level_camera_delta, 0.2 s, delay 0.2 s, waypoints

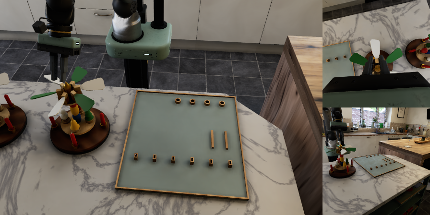R -306 550 659, -12 87 -48, -97 -1 23, 17. Base. Camera 1699, 0 72 70, 100 0 0

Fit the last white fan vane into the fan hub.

R511447550500500500576 B500500500
